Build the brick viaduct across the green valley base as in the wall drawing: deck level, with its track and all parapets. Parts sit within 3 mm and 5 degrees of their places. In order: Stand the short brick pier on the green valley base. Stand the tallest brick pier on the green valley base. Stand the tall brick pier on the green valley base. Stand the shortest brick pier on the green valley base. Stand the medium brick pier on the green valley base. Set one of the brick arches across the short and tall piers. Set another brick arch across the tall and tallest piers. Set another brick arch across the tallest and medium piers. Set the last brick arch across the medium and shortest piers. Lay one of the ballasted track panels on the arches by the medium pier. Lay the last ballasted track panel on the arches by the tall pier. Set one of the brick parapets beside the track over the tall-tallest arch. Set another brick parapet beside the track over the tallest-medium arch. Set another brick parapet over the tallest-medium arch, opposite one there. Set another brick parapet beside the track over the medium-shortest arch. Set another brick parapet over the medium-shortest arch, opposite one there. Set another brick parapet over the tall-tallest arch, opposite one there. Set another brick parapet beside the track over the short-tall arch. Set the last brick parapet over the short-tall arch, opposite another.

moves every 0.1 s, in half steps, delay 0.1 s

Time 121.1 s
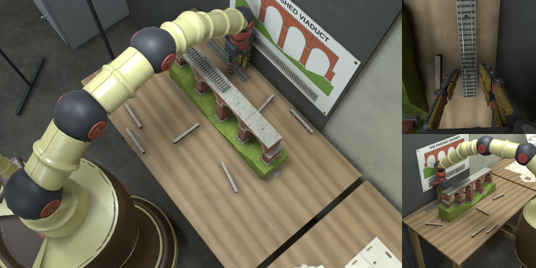C568 R525817451501600502578498563046e464693382

hold
hold
hold
hold
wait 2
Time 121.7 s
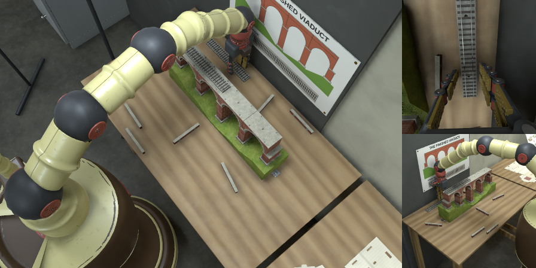C568 R525817451501600502578498563046e464693382

hold
hold
hold
hold
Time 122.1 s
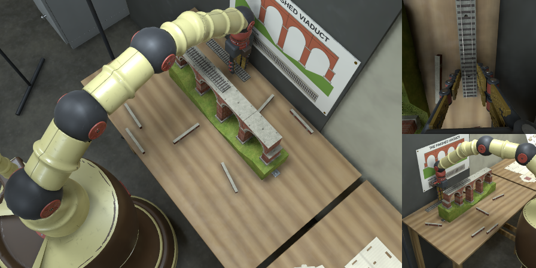C568 R525817451501600502578498563034e464693382

hold
R499494496
R499480493
R501460489
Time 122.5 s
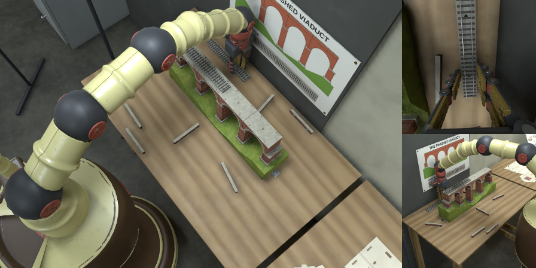C568 R525817451501600501578498563033e464693382

R504438475
R505426458500500500500
R506418444
R507418434
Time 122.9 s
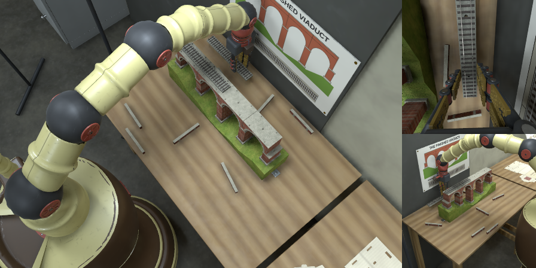C568 R526804445502600502578497563033e463682378

R511418428
R511420428
R512420430
R510420431
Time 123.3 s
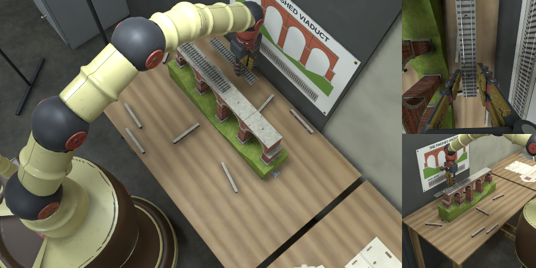C568 R529787430502600502578497563033e461666367

R511418428
R509418427
R509420427499502501500
R511426425
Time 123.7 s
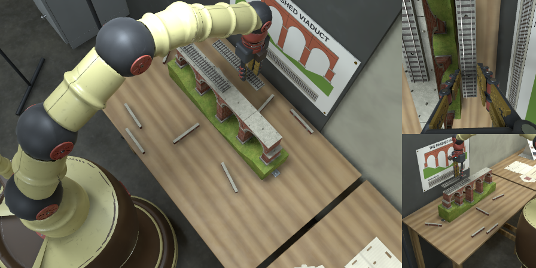C568 R531770415502600502578497562033e457652356

R511438420
R514452411
R515468403
R515482397
